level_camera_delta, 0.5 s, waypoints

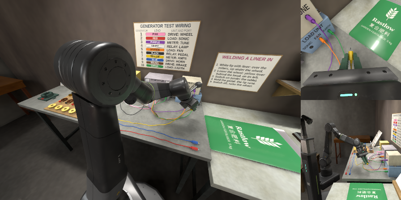R 259 389 479, 55 79 27, 44 0 -90, 15. Base. Head -42 34. Camera 500, 0 57 82, 100 0 0

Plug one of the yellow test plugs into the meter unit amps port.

R488444610500433500485 B500500500
